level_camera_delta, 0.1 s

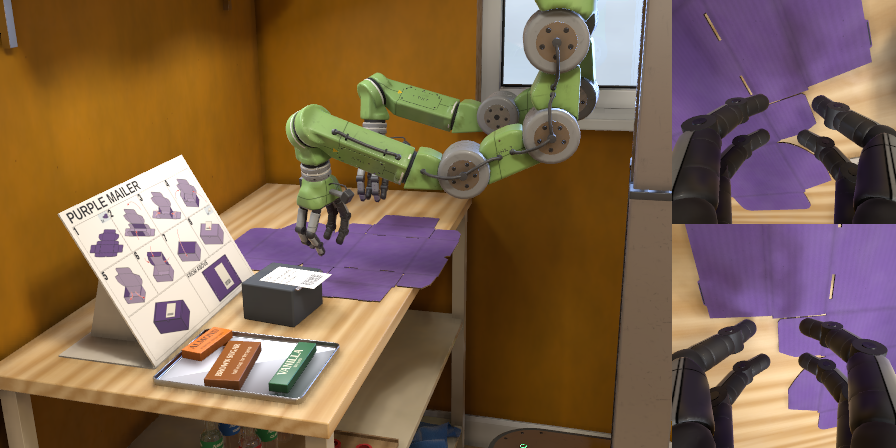R 71 577 2013, -6 98 -18, -31 -19 -93, 37, tips 18 -32 147, 18 22 147, -18 22 147, -18 -22 147. L -42 571 1661, 8 98 18, -69 18 -70, 37, tips 18 32 147, 18 -21 147, -18 -21 147, -18 21 147. Base. Camera 656, -1 31 95, 100 4 0

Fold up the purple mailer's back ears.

R484502501497501502483t500512500i500494500m500494500r500506500 L477508495500462493483t500487500i500506500m500506500r500494500 B500500500
